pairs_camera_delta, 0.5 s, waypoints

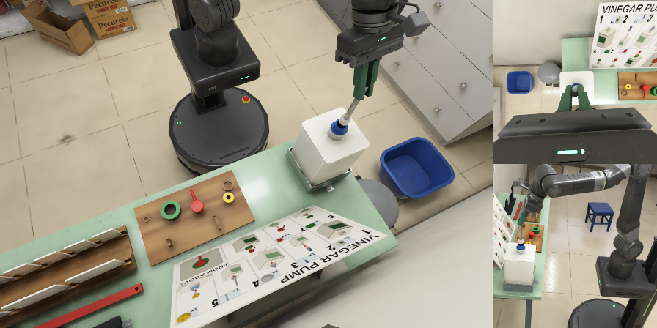R 231 -144 553, 16 72 67, -88 41 -23, 10. Camera 1546, 4 -43 -90

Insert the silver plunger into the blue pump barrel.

position x=-2 y=+3 z=+9 grip=-10
